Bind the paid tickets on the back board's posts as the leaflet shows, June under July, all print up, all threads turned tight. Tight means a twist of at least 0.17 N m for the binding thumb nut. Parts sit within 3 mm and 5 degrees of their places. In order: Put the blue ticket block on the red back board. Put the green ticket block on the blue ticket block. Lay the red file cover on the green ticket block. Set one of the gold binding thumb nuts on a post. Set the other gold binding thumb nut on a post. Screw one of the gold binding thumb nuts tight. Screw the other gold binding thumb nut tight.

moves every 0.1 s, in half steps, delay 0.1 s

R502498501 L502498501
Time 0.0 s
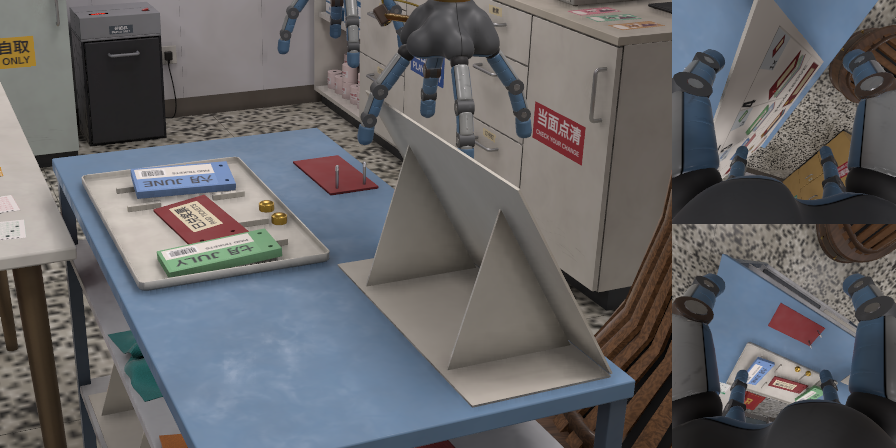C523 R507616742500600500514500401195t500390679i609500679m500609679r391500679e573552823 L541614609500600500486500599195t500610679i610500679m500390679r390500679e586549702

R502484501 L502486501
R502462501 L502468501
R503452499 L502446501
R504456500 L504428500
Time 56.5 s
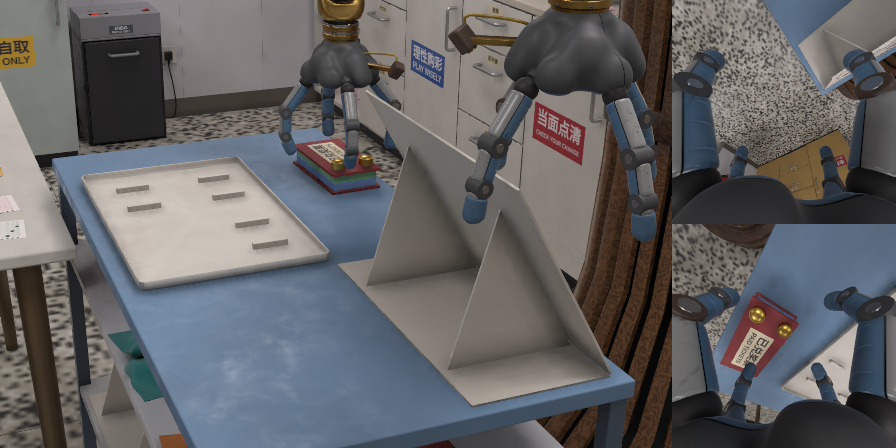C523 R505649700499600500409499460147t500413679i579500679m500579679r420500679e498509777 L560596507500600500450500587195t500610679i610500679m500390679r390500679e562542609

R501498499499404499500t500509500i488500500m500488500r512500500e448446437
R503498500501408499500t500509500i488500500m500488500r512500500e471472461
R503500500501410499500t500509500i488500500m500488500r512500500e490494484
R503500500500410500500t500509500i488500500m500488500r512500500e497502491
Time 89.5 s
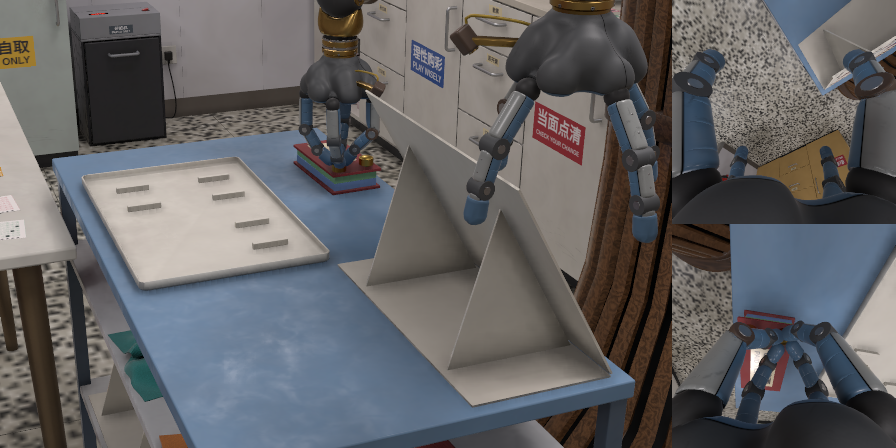C523 R504655699499600500407499536007t500487675i514494676m504514676r484505676e567566781 L560596507500600500450500587195t500610679i610500679m500390679r390500679e562542609

R506520500501592499500t500512493i478506486m495480487r522495486e499504493
R506520500501594499500t500511493r522494487e500504492
R506520500499574499500i479507487m493481488e502504493
R504520502499536499500r520490488e500504494
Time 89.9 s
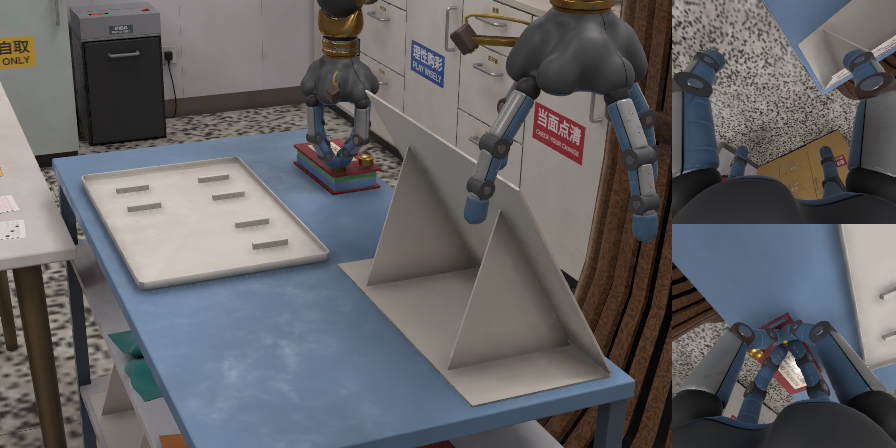C523 R505655699499600500450500586006t500488675i514492676m509514675r486511675e567566781 L560596507500600500450500587195t500610679i610500679m500390679r390500679e562542609

hold
hold
hold
R506508500501464499500t500508495i481504488m495484490r517494489
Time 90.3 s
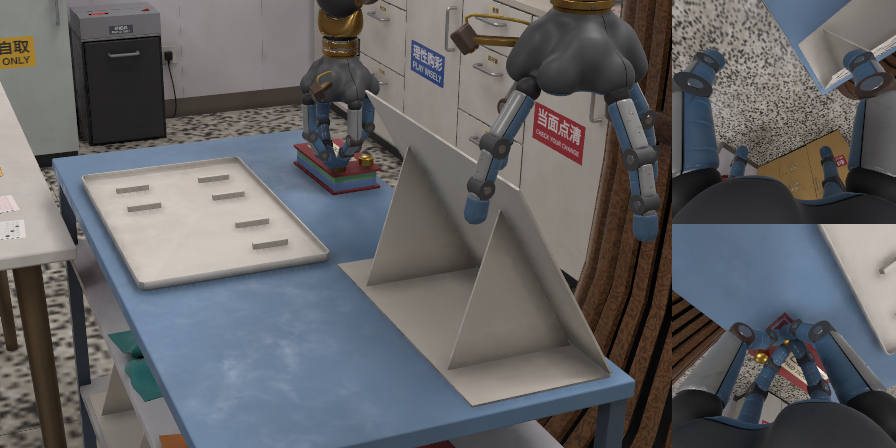C523 R505655699500600499457500590006t500488675i514491676m510513675r487512675e567566781 L561596507500600500450500587195t500610679i610500679m500390679r390500679e562542609

R506496500501432499500t500499499i493504495m496495496r506495496
R504484502500450500500t500489503i507504501m496508502r492496502e443462527
R503474500500478500500t500487504i512504503m496513504r488496503e461470520
R506472500500478500500i512504503m493514505r487492504e466474516
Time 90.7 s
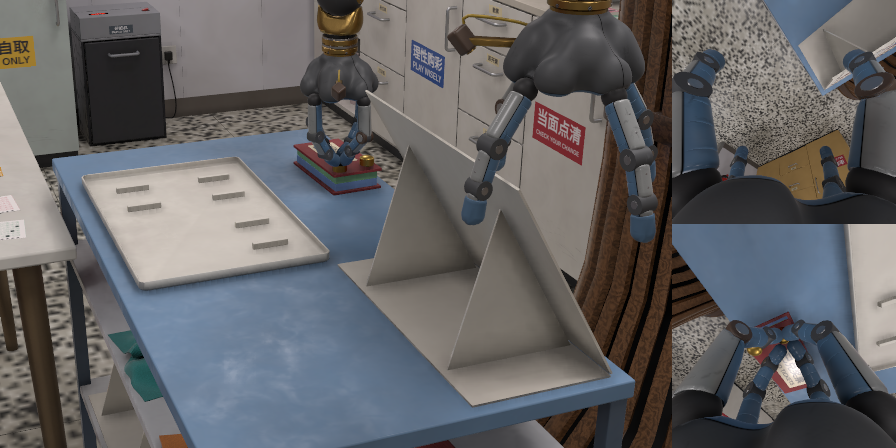C523 R505652699500600500428500570021t500478677i519496677m505519676r480506677e557559787 L560596507500600500450500587195t500610679i610500679m500390679r390500679e562542609

R507480502500462500500i507504502m494508502r493494502e459468518
R510490502500430500500t500498500
R508498503500402500500
R508500503499390499500
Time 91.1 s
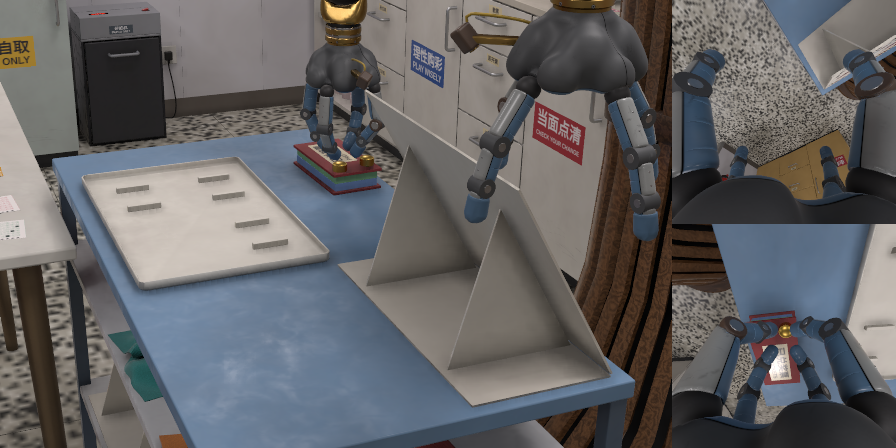C523 R506650700499600500403499526034t500473679i526500679m500527679r473500679e543548792 L561596507500600500450500587195t500610679i610500679m500390679r390500679e562542609

R510500504499388499500i501500500
R513498505499388499500
R511498503500388500500e394416479
R511498503500388500500
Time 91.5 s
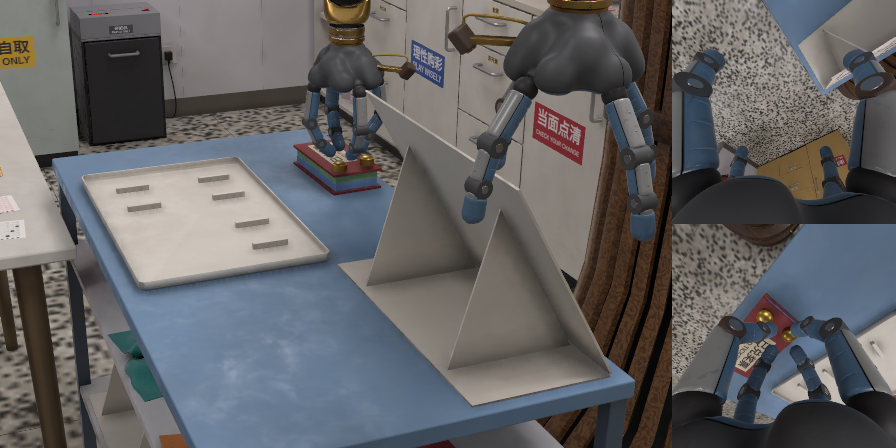C523 R508650701499600500417499444034t500473679i527500679m499527679r473500679e522530791 L560596507500600500450500587195t500610679i610500679m500390679r390500679e562542609

R513498502500390497500
R511498503500390497500
R510498504500390500500t500502500i497500500m501498500r503500500e411420433
R510498504500396500500t500508500i491500500m501492500r508500500e422428430
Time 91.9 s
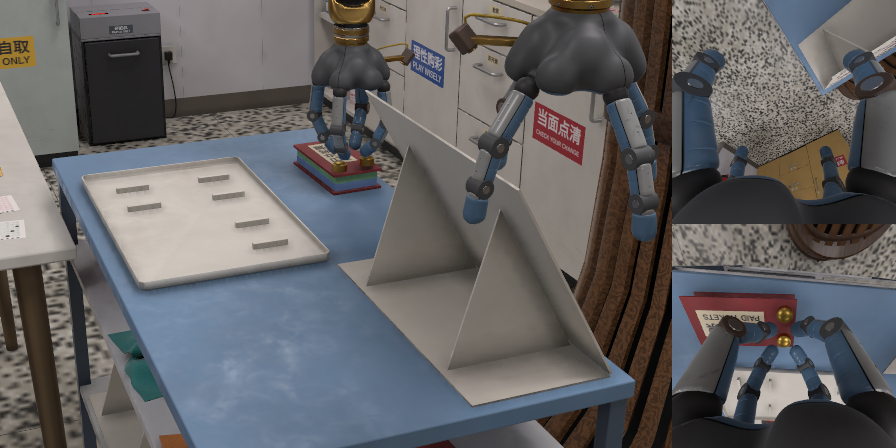C523 R510650701500600500488500401034t500474679i526500679m500527679r474500679e502513781 L560596507500600500450500587195t500610679i610500679m500390679r390500679e562542609

R511498503501404499500t500511500i488500500m500489500r512500500e454458452
R511498503501408499500t500511500i489500500m500488500r511500500e488490484
R511498503500408500500t500505500i493500499m500495500r506500499e501502501
R510498504500408500500i498500499m500497499e504506504
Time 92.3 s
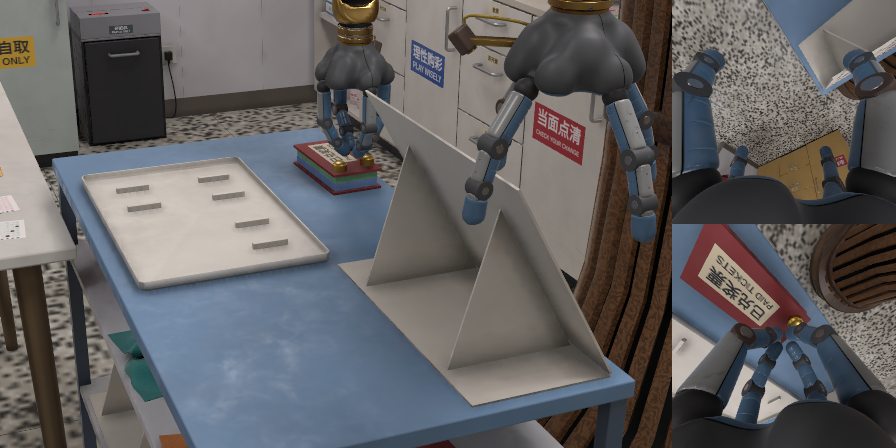C523 R511650702500600500558500418010t500486679i514500679m500516679r485500679e497508776 L560596507500600500450500587195t500610679i610500679m500390679r390500679e562542609

R508498503500408500500t500505498i492500496m500493496r508500496e506508503
R510500502500406500500t500501500i499500500m500499500r501500500e506508503
R510500502500406500500t500504498i494500497m500495497r505500497e506508503
R510498502500408500500t500502499i496500499m500497499r503500499e507508507
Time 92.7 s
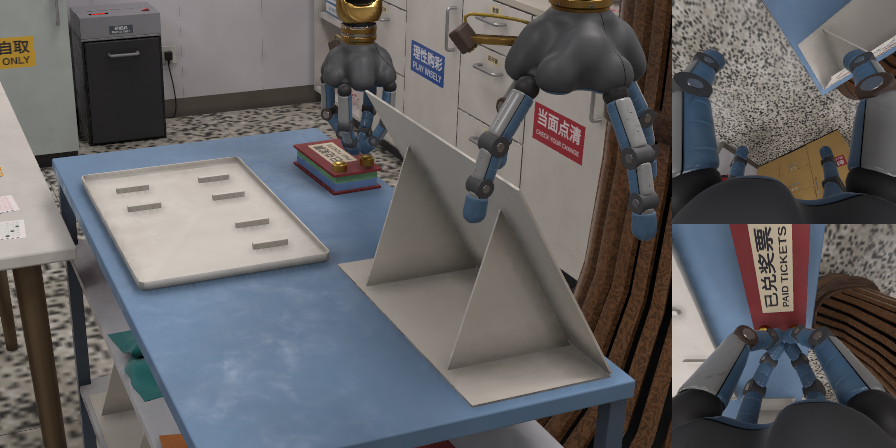C523 R513650703500600500597500476006t500487678i512500678m500513678r488500678e498509778 L560596507500600500450500587195t500610679i610500679m500390679r390500679e562542609

R510498502500408500500t500500501i501500501m500499501r499500501e507508507
R511498503500406500500e508510506
R510498504500406500500i501500500e508508506
R508500503500408500500t500501499e508510506
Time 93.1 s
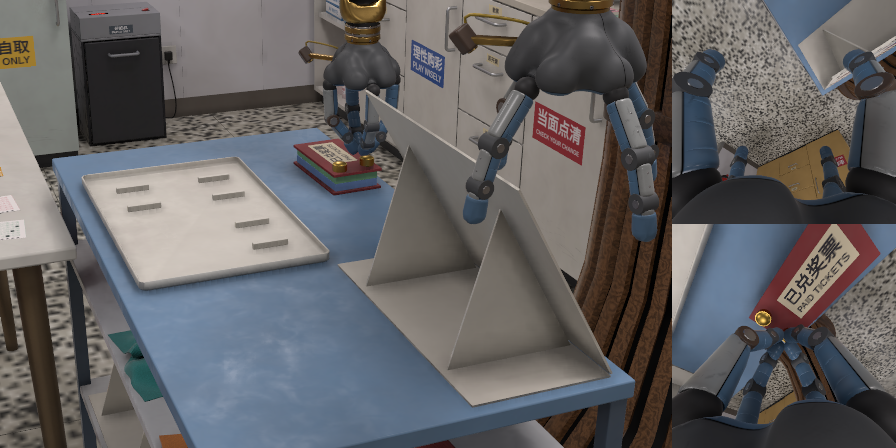C523 R515650703500600500589500546007t500487680i513500679m500513679r487500679e500511780 L560596507500600500450500587195t500610679i610500679m500390679r390500679e562542609

R508500503500408500500e508510506
R510498502499408501500e507506507
R511498503499408501500e508508506
R510500502500420500500e508510506
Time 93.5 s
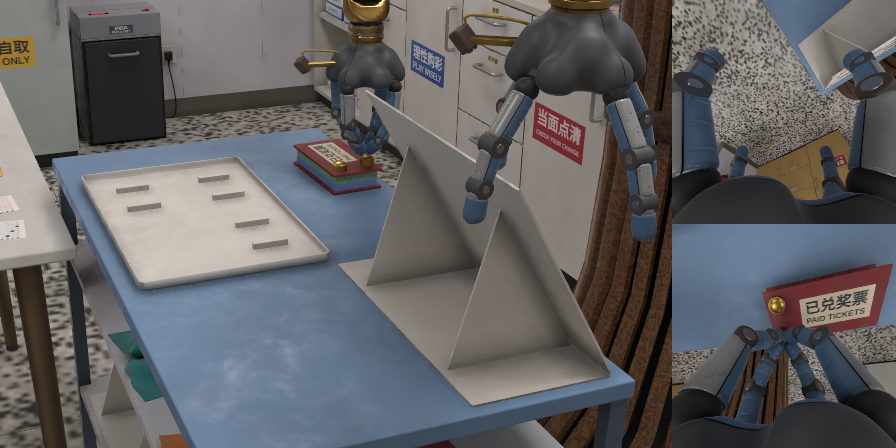C523 R516650704500600500537500593007t500487679i513500679m500513679r487500679e502512782 L560596507500600500450500587195t500610679i610500679m500390679r390500679e562542609

R507498502500442500500e506506503
R504498502500466500500e501502501
hold
R504498499500498500500
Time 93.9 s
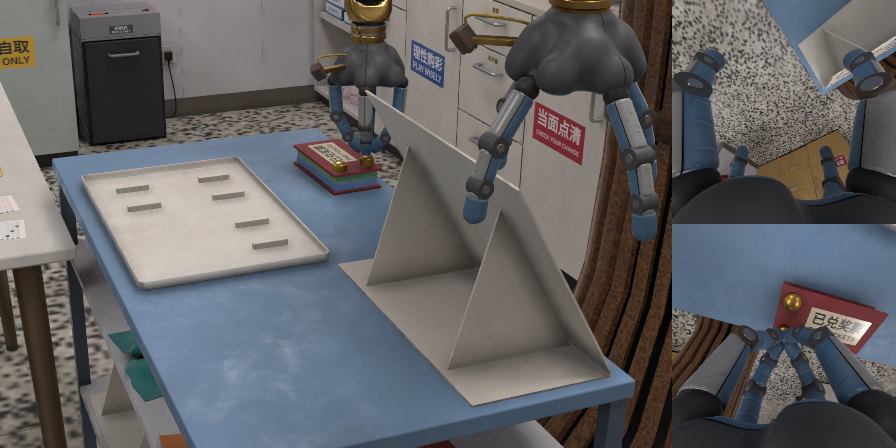C523 R517650705500600500509500600007t500487679i513500679m500513679r487500679e503513783 L560596507500600500450500587195t500610679i610500679m500390679r390500679e562542609

hold
hold
R504510499
R504518499501508501500e517528503
R503514497501546501500e552554531
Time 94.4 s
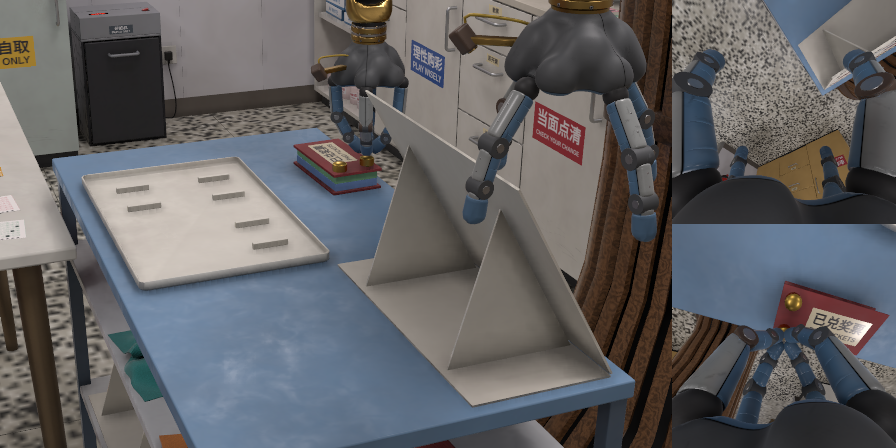C523 R517652704500600500509500600007t500487679i513500679m500513679r487500679e505516783 L560596507500600500450500587195t500610679i610500679m500390679r390500679e562542609

R503508500499588501500e584572550
R506508500499606501500e602582552
R504508499500610500500m499500500e610588539
R504506499500612500500e613588528
